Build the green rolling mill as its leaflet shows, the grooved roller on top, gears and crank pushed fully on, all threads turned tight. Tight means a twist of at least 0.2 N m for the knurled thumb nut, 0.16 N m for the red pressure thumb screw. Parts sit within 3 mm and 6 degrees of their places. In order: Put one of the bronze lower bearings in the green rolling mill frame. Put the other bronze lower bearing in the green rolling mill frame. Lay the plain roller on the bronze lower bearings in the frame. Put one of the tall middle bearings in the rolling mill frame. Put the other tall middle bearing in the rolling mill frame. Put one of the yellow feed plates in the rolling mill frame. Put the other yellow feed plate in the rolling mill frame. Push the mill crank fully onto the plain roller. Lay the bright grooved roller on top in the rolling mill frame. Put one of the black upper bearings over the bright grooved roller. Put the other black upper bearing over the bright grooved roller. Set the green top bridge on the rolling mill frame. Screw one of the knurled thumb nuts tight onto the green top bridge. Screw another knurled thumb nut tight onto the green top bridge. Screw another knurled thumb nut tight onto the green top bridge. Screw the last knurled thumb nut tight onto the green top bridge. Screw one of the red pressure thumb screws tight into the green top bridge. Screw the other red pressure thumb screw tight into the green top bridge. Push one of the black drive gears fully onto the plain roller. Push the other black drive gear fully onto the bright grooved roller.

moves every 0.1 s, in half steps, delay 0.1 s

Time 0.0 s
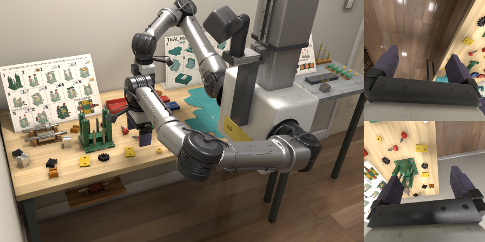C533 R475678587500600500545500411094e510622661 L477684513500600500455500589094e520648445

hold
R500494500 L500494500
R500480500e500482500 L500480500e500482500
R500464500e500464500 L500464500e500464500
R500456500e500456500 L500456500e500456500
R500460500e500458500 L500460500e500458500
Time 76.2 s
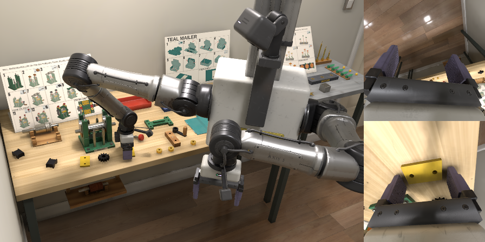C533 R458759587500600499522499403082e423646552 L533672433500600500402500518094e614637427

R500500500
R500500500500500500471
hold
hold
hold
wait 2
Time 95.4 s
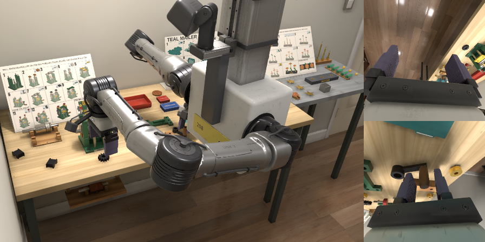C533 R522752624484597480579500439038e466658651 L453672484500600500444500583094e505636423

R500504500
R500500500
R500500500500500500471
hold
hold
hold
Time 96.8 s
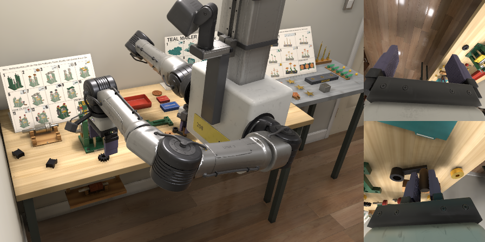C533 R522753624484597480579500439019e466659651 L453672484500600500444500583094e505636423

R466450498
R438456493
R409474490
R393496489
R390510488
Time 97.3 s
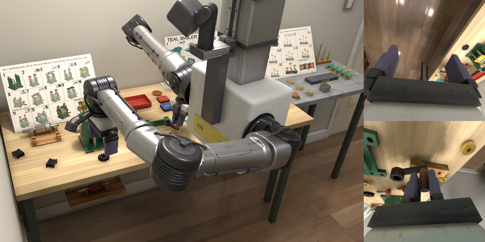C533 R509742623484597480579500439019e463637646 L453672484500600500444500583094e505636423

R397514488
R420514492
R446514494
R466514498
R473514497
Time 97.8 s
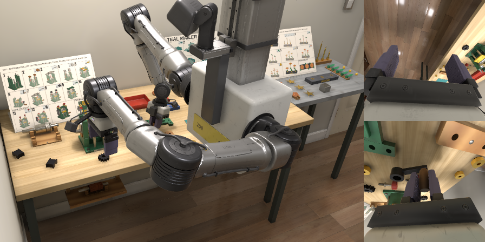C533 R485746620484597480579500439019e462626642 L452672484500600500444500583094e505636423

R479514498
R484518499
R490520500
R494520499
R499514498
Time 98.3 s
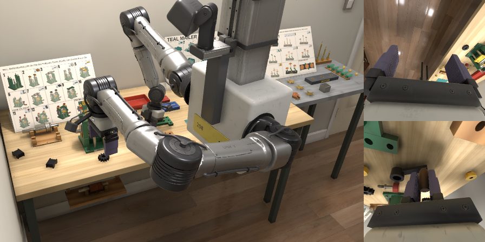C533 R480751619484597480579500439019e461630642 L453672484500600500444500583094e505636423

hold
hold
hold
R500500500500500500510
hold
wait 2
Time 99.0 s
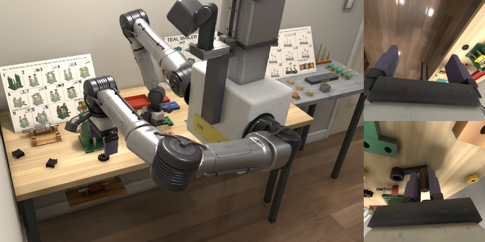C533 R480753619484597480579500439019e461632643 L453672484500600500444500583094e505636423

hold
hold
R501486502
R504466505e512460493
R500450507499502498497
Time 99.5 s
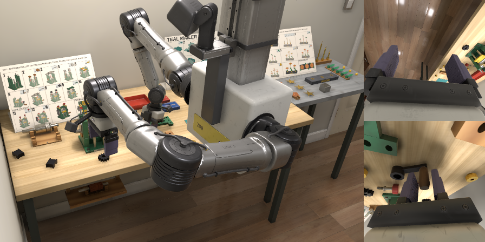C533 R480750619484597480579500439029e461630643 L453672484500600500444500583094e505637422

R492442506499504496500
R466452508501512487500
R429476512501524474500
R404494518500532466500
R395504519498534464500e544514537
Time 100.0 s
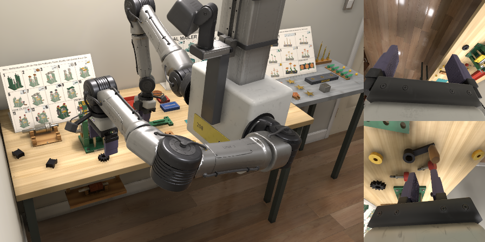C533 R469740622495598482570490429026e467614638 L453672484500600500444500583094e505637423

R410508516496528468500e523536535
R433508509495520476500e504536522
R462504505498512487500e498524511
R487502502e498510504
Re497504500
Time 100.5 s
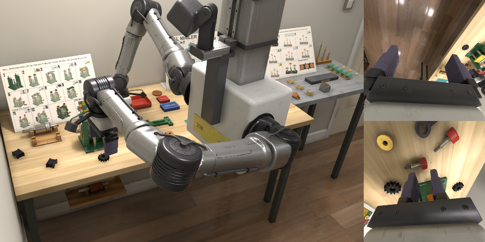C533 R451741625513597479550475417026e472619645 L453672484500600500444500583094e505637422

R500502500500500500500
R500500500
hold
R503496498503492498500
R507488492506480495500
R511480487512462493500
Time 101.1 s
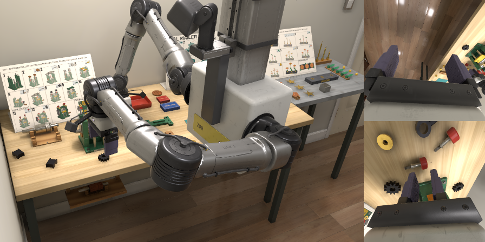C533 R451741625514597480552475418026e472619644 L453672484500600500444500583094e505637423

R516474481520444490500
R517476480526432491500
R514480482530424493500e418466401
R511490485529426496500e422480403
R509500489526434498500e455506456
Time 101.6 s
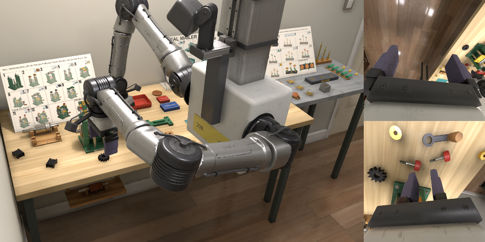C533 R455735621523597510586484452026e457610627 L453672484500600500444500583094e505636423

R507508492526436501521e485530511
R502516496528432507500e491552531
R496526495528430512500
R493534498526430516500
R492538499522436516500
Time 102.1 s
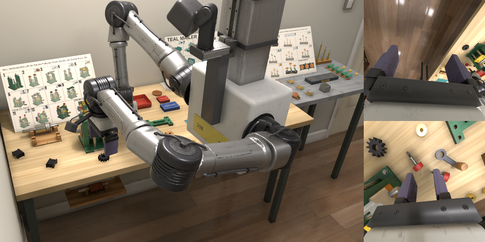C533 R456738618502590544599493510039e449620626 L453672484500600500444500583094e505637423

R494532499515452514500
R496524498510468510500
R497512500505484506500
hold
hold
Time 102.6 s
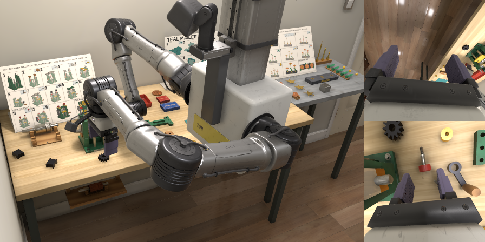C533 R455745618473582551588500547047e448637633 L453672484500600500444500583094e505637423

R494516512500498500500
R489532523
R487538527500498500500
R486538525500498500500
R488532521
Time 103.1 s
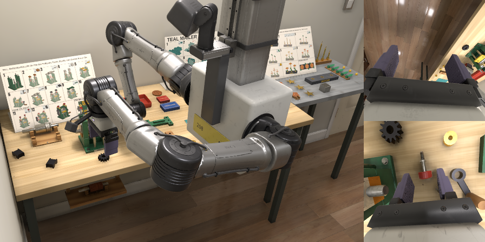C533 R453750622472582550588500548047e449641635 L453672484500600500444500583094e505637423

R492522516500498500500
R496512508
hold
hold
R500498500500500500471
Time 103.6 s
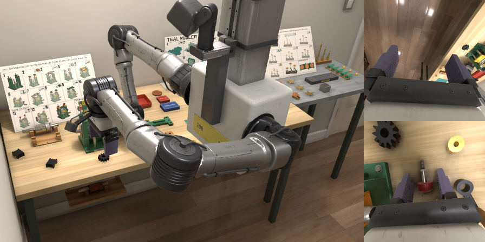C533 R451756625472582550587500549047e450646637 L453672484500600500444500583094e505637423

hold
hold
hold
hold
hold
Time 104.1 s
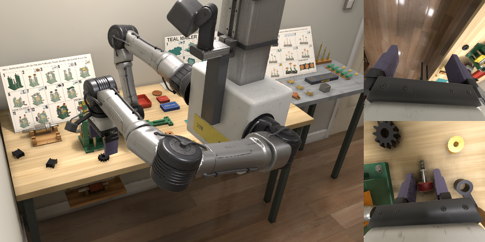C533 R451756625472582550587500549031e450645637 L453672484500600500444500583094e505637423

hold
hold
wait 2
R500476500499500498500
R500456503496500498500
R491462511488502494500
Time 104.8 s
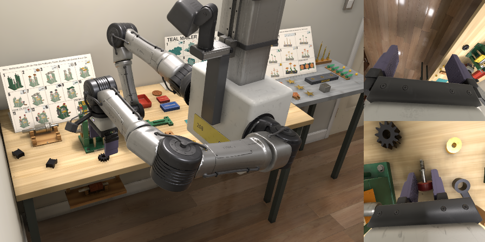C533 R451752625472582549587500549028e449643636 L453672484500600500444500583094e505637423

R491482521481502487500
R489510525475502486500
R489532525476502488500
R494536519483502490500
R497528510491502494500
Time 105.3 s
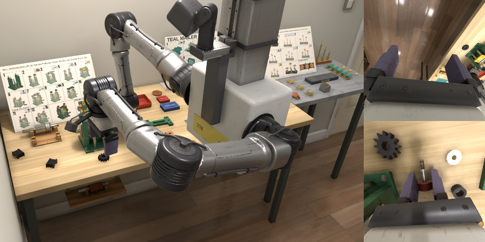C533 R448753631482592534588500548028e448630631 L453672484500600500444500583094e505637423

R498514504496500498500
hold
hold
R499500498
hold
R500500500500500500511
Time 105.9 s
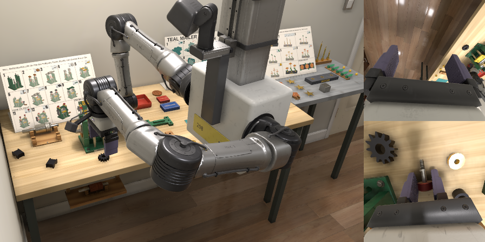C533 R448756632483594531588500547028e449632632 L453672484500600500444500583094e505637423

hold
hold
hold
hold
hold
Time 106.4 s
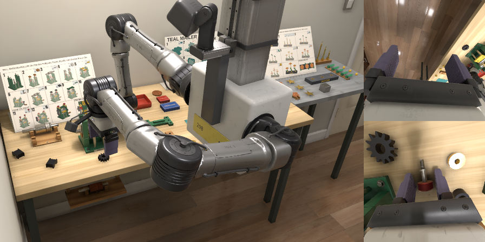C533 R448756632483594531588500547039e449632632 L453672484500600500444500583094e505637423

R500498500
R502482493492498496500
R506462488483492490507
R506452488466484480500
R512452489449476468500
R526464496442472458500
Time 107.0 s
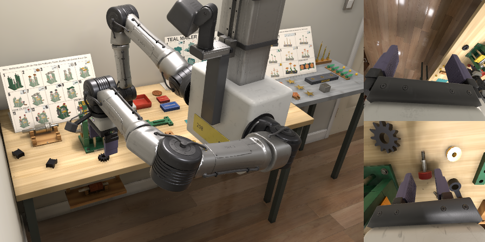C533 R449748629492599512584500555040e450623629 L453672484500600500444500583094e505637423

R541480502440470452500
R552496507442470448500
R555504512447470447500
R548506512457476455500
R537506510471484467500
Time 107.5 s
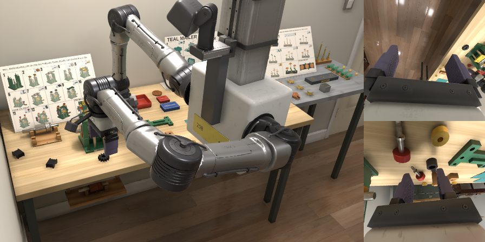C533 R461745631540585466565500576046e451624631 L453672484500600500444500583094e505637423

R521504505487492482500
R508502501495498494500
hold
R500502500500500500500
hold
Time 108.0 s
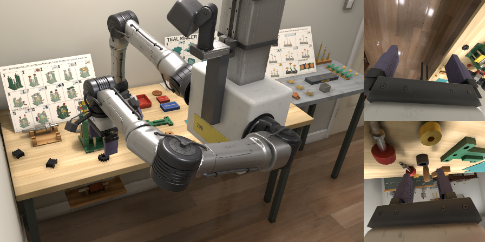C533 R465746632551576461561500579046e450631633 L453672484500600500444500583094e505637423

R505512494
R515526487
R523536481
R525538480
R520532483
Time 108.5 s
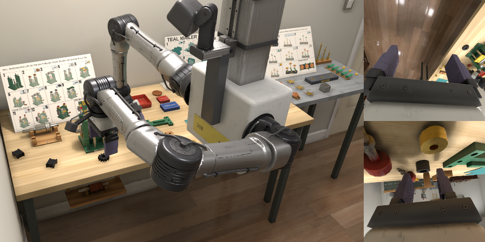C533 R468752629551576461561500579046e450635635 L453672484500600500444500583094e505637423

R513522488
R507512492
hold
hold
R500500500500500500471
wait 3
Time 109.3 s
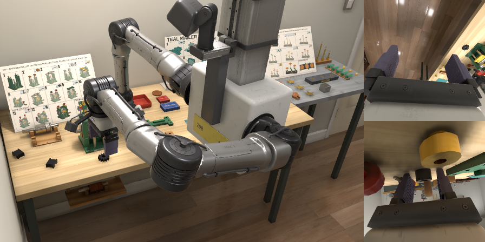C533 R471756626551577461561500579046e451639637 L453672484500600500444500583094e505637423

hold
hold
hold
hold
hold
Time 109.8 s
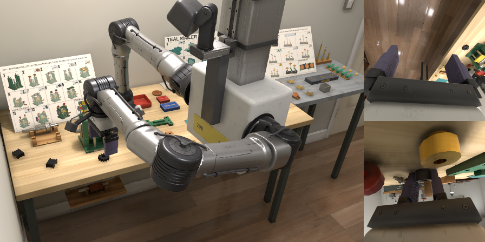C533 R471756626551577461561500579027e451639637 L453672484500600500444500583094e505637423

hold
R500484503504496505500
R500470503511488515500
R495464506520474530500
R493462508527462547500
R488464507527454557500
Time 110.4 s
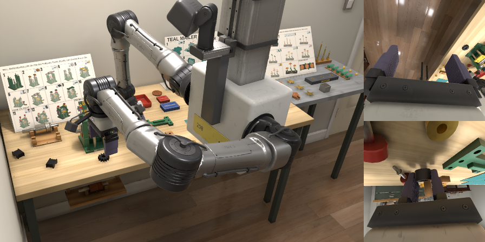C533 R470750627541588476549501587027e450630632 L453672484500600500444500583094e505637423

R481470501524452564500
R472478496519450567500
R466484490513450569500
R458492486506450572500e552514554
R453496480499450573500
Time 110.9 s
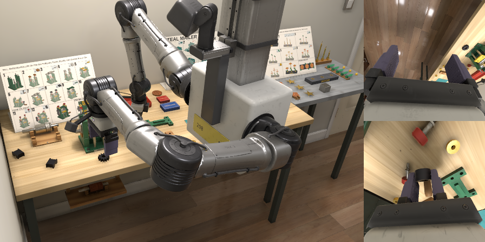C533 R463743627485599500504500600027e458617633 L453672484500600500444500583094e505637423

R451498474492450570500
R452500471487454567500
R458500473484460556500
R468498476485468543500
R469498481488478528500
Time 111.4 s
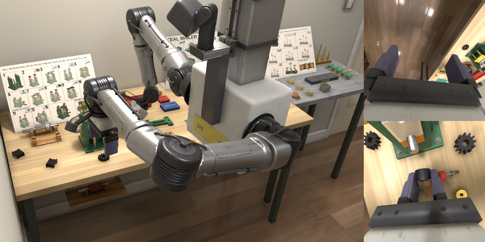C533 R451743619436573474462500593027e467629646 L453672484500600500444500583094e505637423

R471500484493488515500
R481500491
R493500498
hold
hold
hold
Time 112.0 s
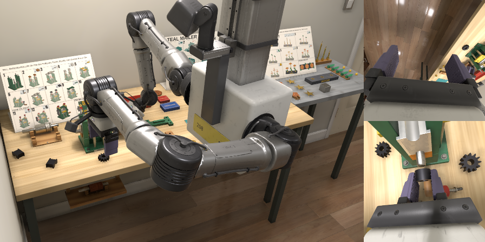C533 R447742616432565466455500589027e467633647 L453672484500600500444500583094e505637423

R496500498
R492498496
R491498494499502498500
R491498494
R489500495
R488500494
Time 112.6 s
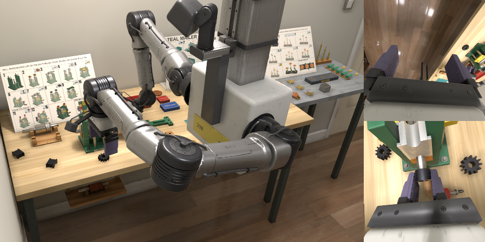C533 R445742615432565466456501590027e467633647 L453672484500600500444500583094e505637423

R488500494
R485502493
R482502493
R499500498
hold
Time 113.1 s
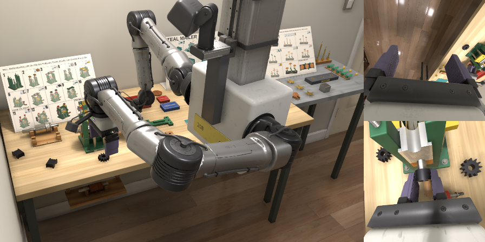C533 R443742614432565466456501590027e467632647 L453673485500600500444500583094e505637423

R508502504
hold
hold
hold
R515502507
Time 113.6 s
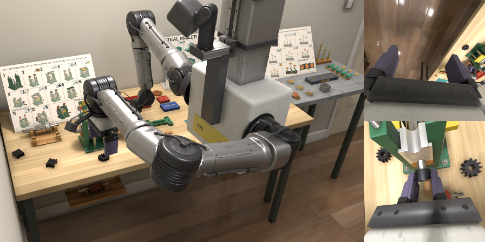C533 R443742615432565466456501590027e467632647 L453672484500600500444500583094e505637423

R524502512
R519502509
hold
hold
hold
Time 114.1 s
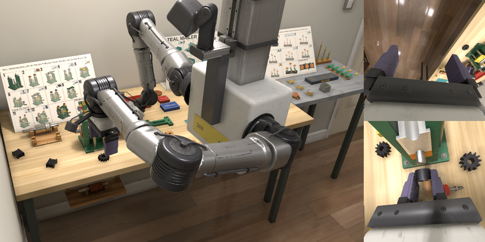C533 R447742616432565466456501590027e467633647 L453672484500600500444500583094e505637423

hold
R496498498500498500500
R490498497
R489498495502500499500
R489498495
R489500495
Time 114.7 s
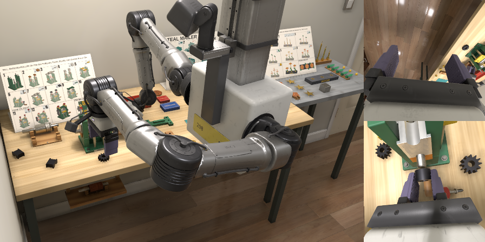C533 R445742616432565466455500589027e467632647 L453672484500600500444500583094e505637423

R489500495
R491500494
R487500492
R499500498
hold
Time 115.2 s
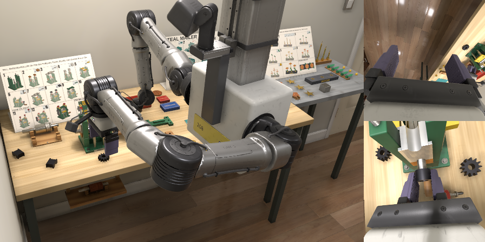C533 R443742615432565466455500589027e467632647 L453672485500600500444500583094e505637423

hold
hold
hold
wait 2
R497502500
R493500498
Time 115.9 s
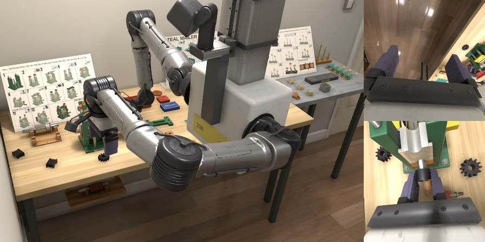C533 R444742615432565466455500590027e467632647 L453672484500600500444500583094e505637423

R489500495
R488500494
R489500495
R489500495
R489500495
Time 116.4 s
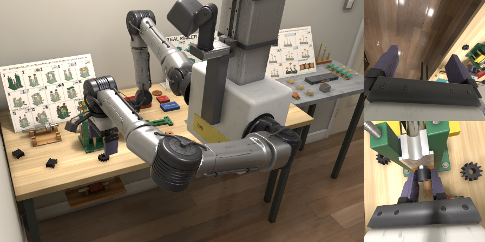C533 R441742613433566466455500589027e467632647 L453672484500600500444500583094e505637423

R491500494
hold
hold
R499500498500498500510
R499500498500498500508
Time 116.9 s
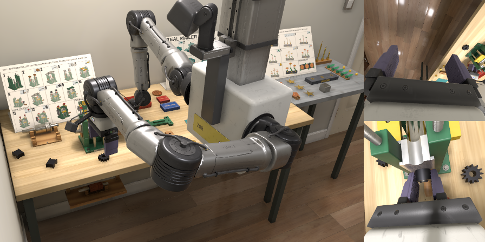C533 R440742613433566466455500590027e467632647 L453672484500600500444500583094e505637423

hold
hold
R505494504
R518478511
R525458517502500496500
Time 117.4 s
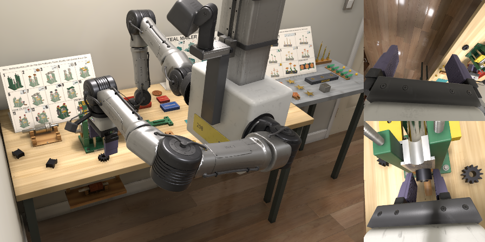C533 R441741613433566466455500589035e467631647 L453672484500600500444500583094e505637423

R509440519508500484500
R489430518514500472500e521388450
R476430522518500464500e511384430
R474436522519500459500
R475442520520500456500
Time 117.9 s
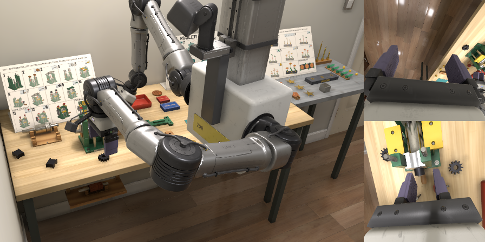C533 R440724618449582474455500589035e471608637 L453672484500600500444500583094e505637423

R483458517516500468500e589474527
R491476514510500483500e610524573
R496486508506500488500e591542570
R494486509507502490500e550528538
R493486508505500489500e519508513
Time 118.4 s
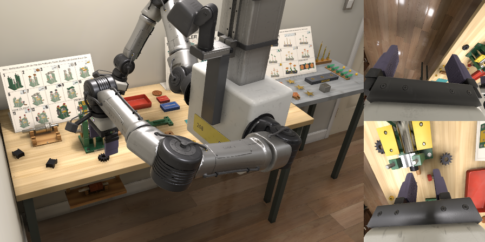C533 R436715622469594484455500589035e492603643 L453672484500600500444500583094e505637423

R493486508505500489500e506500501
R495484506506500488500e499494496
R495484506506500488500e495492494
R492486506505500489500
R494486505505500489500
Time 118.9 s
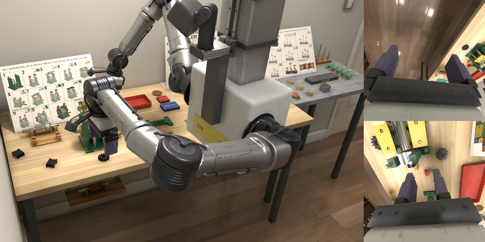C533 R434711624479597489455500589035e494603644 L453672484500600500444500583094e505637423

R495484506505500489500
R493484508506500491500
R493484508506500488500
R490474510510500480500
R485464513512500476500
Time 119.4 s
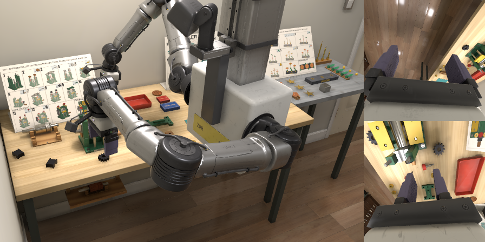C533 R432707626490599495455500589035e493603643 L453672484500600500444500583094e505637423

R490474510508500484500
R497492502502500493500
hold
R500500500
hold
R500492500e500492500 L500492500e500492500
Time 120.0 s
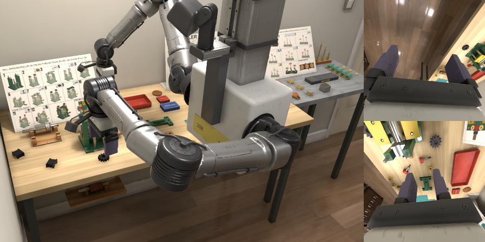C533 R431702627500600500455500589035e490602641 L453672484500600500444500583094e505637423

R500478500e500478500 L500478500e500478500
R498462501e500464500 L500462500e500464500
R498452501e503456500 L500450500e500454500
R500446500e504454499 L500446500e501450502
R500450500e504454499 L500450500e501454502
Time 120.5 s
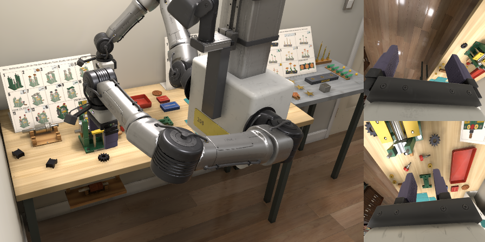C533 R431695627500600500455500589035e491594641 L453665484500600500444500583094e505629423

R500458500e500458500 L500458500e500458500
R500462500e498460501 L500460500e500460500
R500462500e498460501 L500462500e500460500
R500460500e500460500 L500460500e500460500
R500462500e500460500 L500462500e500460500
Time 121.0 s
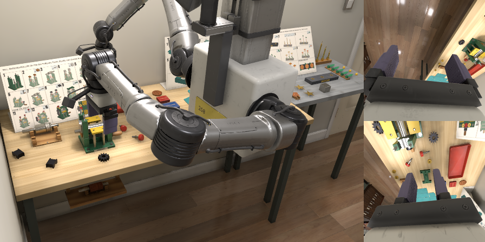C533 R431682627500600500455500589035e491583641 L453652484500600500444500583094e505618423

R500470500e494464502 L500470500e499464498
R502486499e491478501 L500486500e499480498
hold
hold
hold
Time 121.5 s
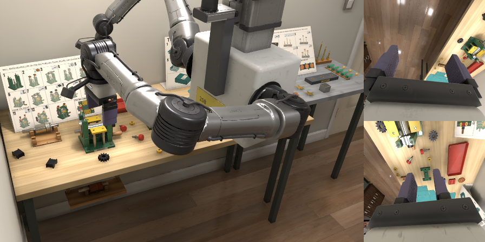C533 R431677627500600500455500589035e490576641 L453647484500600500444500583094e505611422

hold
hold
B502499507
B505499521
B509499539
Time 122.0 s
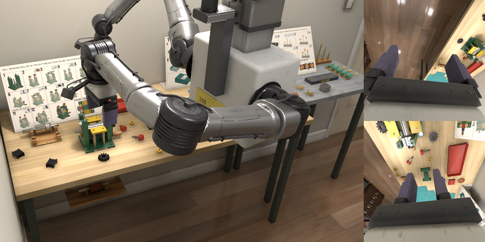C533 R429676625500600500454500589035e489576641 L453646483500600500443500582094e505611422

B513498553
B515497562
B516496564
B515495562
B513496554
